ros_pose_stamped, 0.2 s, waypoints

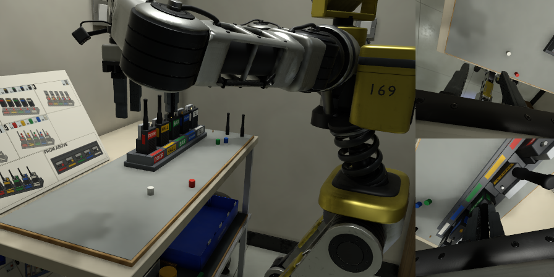R 533 -49 955, 0 0 -100, 44 90 0, 14. L 350 336 1039, 0 0 -100, 33 -94 0, 54. Base. Camera -120 833 1180, 48 -83 -28, -86 -51 4
right_pose: {position: {x: 0.5329, y: -0.0493, z: 0.9555}, orientation: {x: 0.226, y: 0.974, z: -0.001, w: 0.000}}
right_gripper: {position: 0.0136}
left_pose: {position: {x: 0.3499, y: 0.3359, z: 1.0391}, orientation: {x: 0.986, y: 0.169, z: 0.001, w: 0.002}}
left_gripper: {position: 0.0542}
base: {forward: 0.0000, left: 0.0000, turn_left: 0.000}

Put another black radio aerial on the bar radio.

right_pose: {position: {x: 0.5336, y: -0.0500, z: 0.9535}, orientation: {x: 0.323, y: 0.946, z: 0.003, w: 0.002}}
right_gripper: {position: 0.0000}
left_pose: {position: {x: 0.3504, y: 0.3360, z: 1.0389}, orientation: {x: 0.986, y: 0.169, z: 0.001, w: 0.002}}
base: {forward: 0.0000, left: 0.0000, turn_left: 0.001}
